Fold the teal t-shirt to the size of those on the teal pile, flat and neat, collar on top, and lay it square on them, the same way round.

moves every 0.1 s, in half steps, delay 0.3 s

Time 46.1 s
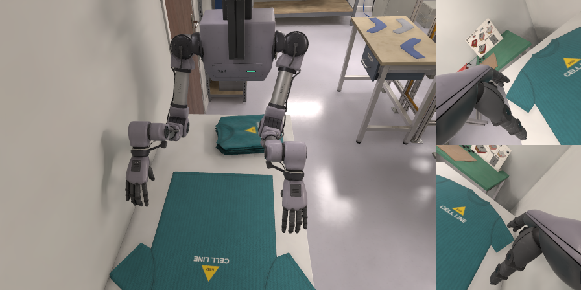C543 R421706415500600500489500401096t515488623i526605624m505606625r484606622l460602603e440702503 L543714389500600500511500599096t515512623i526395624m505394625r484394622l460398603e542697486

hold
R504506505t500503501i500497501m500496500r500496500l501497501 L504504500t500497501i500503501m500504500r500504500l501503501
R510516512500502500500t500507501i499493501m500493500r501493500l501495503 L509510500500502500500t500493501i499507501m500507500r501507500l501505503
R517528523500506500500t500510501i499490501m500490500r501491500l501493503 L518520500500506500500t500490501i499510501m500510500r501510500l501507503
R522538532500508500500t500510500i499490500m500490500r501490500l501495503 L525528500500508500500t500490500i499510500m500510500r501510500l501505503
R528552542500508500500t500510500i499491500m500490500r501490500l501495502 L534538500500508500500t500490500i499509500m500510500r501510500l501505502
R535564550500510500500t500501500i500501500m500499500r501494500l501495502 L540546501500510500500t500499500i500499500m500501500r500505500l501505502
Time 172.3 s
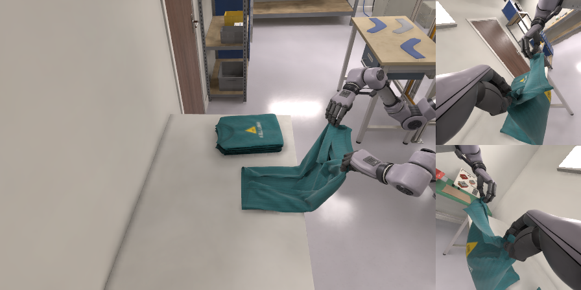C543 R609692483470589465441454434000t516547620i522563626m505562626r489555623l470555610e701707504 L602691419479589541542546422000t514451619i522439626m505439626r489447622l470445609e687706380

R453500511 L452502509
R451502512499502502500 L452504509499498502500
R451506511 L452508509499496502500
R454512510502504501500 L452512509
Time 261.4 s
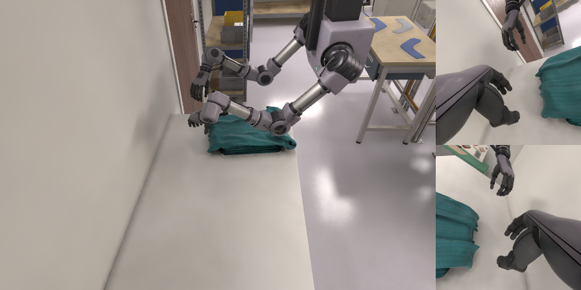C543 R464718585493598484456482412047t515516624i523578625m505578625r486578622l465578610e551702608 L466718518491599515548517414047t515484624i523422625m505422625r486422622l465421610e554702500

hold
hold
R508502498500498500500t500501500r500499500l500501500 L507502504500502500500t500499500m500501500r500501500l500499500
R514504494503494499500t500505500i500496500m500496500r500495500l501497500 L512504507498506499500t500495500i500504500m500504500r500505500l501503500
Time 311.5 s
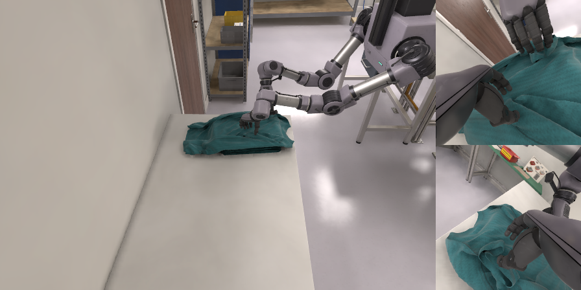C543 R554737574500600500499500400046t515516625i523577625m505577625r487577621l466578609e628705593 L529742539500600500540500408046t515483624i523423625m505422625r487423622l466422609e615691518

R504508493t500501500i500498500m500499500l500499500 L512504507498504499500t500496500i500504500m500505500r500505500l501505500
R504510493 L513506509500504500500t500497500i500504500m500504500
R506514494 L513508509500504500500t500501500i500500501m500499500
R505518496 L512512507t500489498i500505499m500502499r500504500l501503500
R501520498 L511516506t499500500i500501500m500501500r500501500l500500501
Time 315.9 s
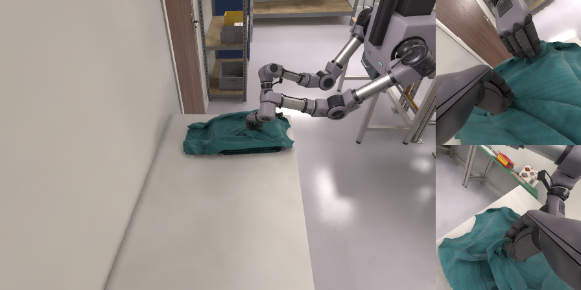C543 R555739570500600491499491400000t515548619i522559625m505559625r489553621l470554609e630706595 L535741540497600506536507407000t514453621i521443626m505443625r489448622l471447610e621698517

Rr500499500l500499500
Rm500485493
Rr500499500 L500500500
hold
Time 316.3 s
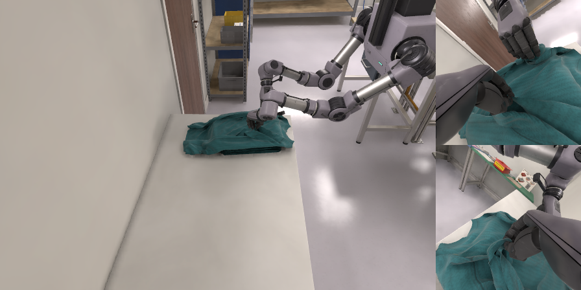C543 R555736569500599486499486401000t515549620i522559626m505559626r489552622l471553609e630707596 L535737538496599509536510407000t514452621i521443626m505443625r489450622l471448610e622699516

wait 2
R499500497498500499500 L503496495503500499500
R500500496496500500500 L506490489
R499500493495500502500 L508486484502500501500
R500502491493502501500 L511484483504500502500
R499502488491502500500 L513482480504500500500
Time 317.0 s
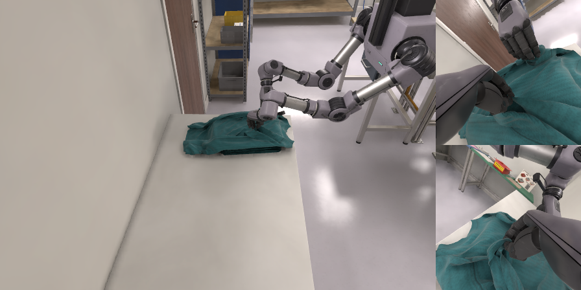C543 R555736569500599485499485401000t515549620i522559626m505559626r489552622l471553609e630707596 L536736538496599510536511407000t514452621i521443626m505443625r489450622l471448610e622699516

R499504486491502500500 L516478474504500500500
R498504483491502500500 L517474468506500501500
R500504479488502501500 L520470463506500501500
R501504478486502501500 L522466459504500500500
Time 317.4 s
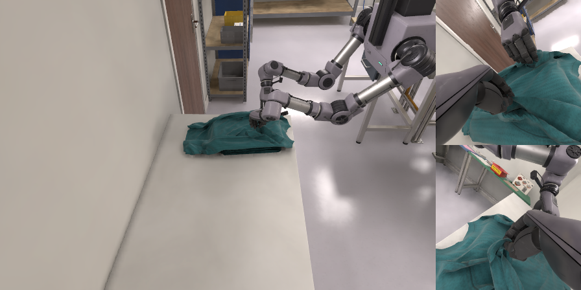C543 R555736567500598480498480402000t515549620i522559626m505559626r489552622l471553609e631707597 L538732534495599512536513408000t514452621i521443626m505443625r489450622l471448610e624701513

R500504479486502501500 L522466459504500500500
R499504481487502500500 L522468459504500500500
R497504480487502500500 L519470460504500500500
R499504481488502501500 L517472464504500502500
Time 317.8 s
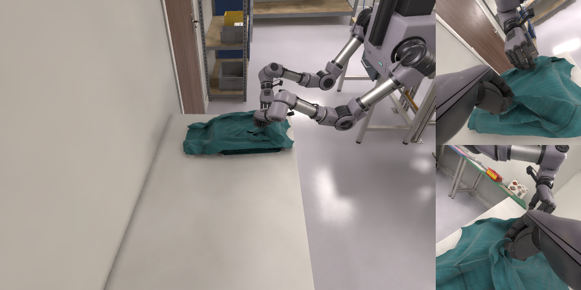C543 R555737562499596471496471404000t515549620i522559626m505559626r489552622l471553609e632708597 L542725526494599516536517408000t514452621i521443626m505443625r489450622l471448610e627704506

R499502484490502502500 L514476469504500502500
R500502487490502502500 L513480475
R499502488493502501500 L509484478503500499500
R500502491496500500500 L507488483
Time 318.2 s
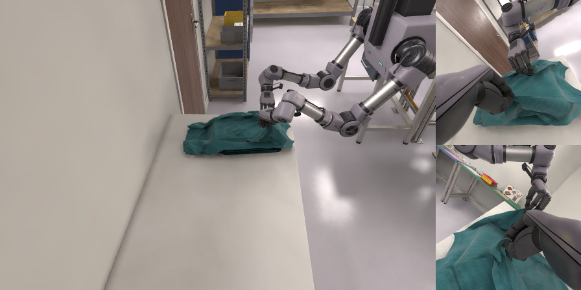C543 R554737558498593463495463407000t514549620i522559626m505559626r489552622l471553609e632708597 L546719518492598518536520409000t514452621i521443626m505443625r489450622l471448610e629706497

R499502493496500500500 L505490487
hold
L501500498
hold
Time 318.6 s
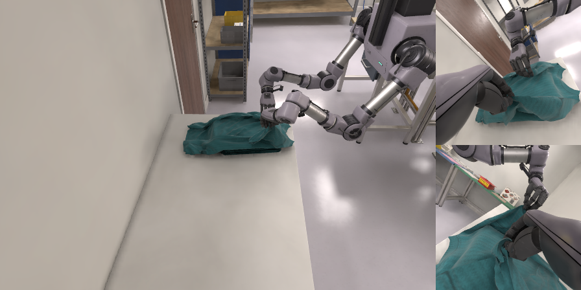C543 R554738555498591458495458409000t514549620i522559626m505559626r489552622l471553609e633709597 L548716513493598520536521409000t514452621i521443626m505443625r489450622l471448610e630706491

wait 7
B500501500
B500510500
B500525500
B500538500
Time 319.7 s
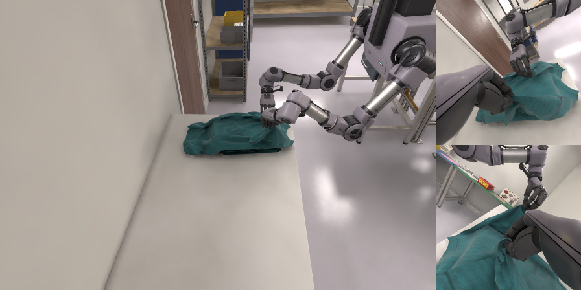C543 R554738555498590457495457410000t514549620i522559626m505559626r489552622l471553609e633709597 L548716513493598520536521409000t514452621i521443626m505443625r489450622l471448610e630706490

B500541500
B500533500
B500516500
hold
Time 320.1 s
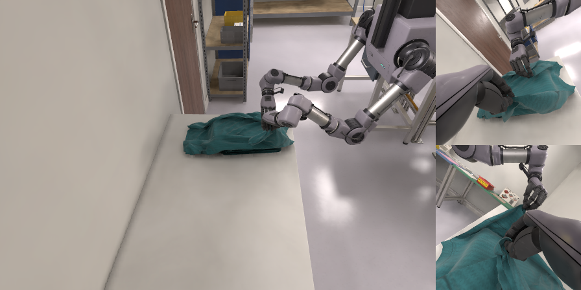C543 R554738546498590457495457410000t514549620i522559626m505559626r489552622l471553609e633709588 L549716504493598520536521409000t514452621i521443626m505443625r489450622l471448610e630706482

hold
hold
hold
hold
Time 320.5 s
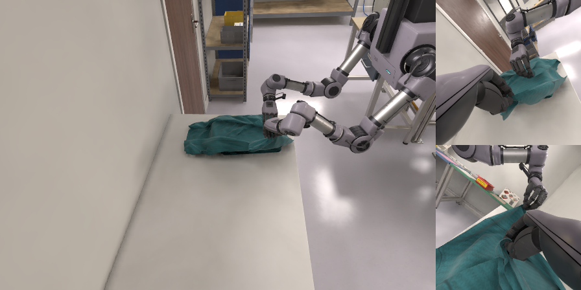C543 R555738536498590457495457410000t514549620i522559626m505559626r489552622l471553609e634709579 L549715495493598520536521409000t514452621i521443626m505443625r489450622l471448610e631706472

hold
hold
hold
hold
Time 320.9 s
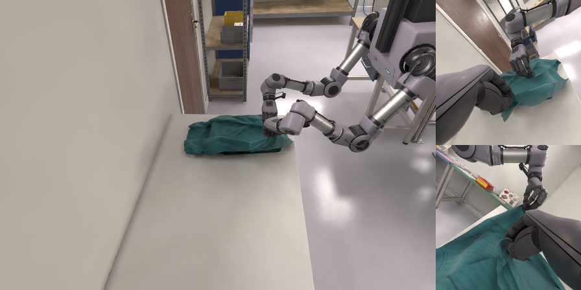C543 R554738537498590457495457410000t514549620i522559626m505559626r489552622l471553609e634709580 L549716496493598520536521409000t514452621i521443626m505443625r489450622l471448610e631706473

hold
hold
R503506499502500501500
R504514497503500499500
R506522497504500500500
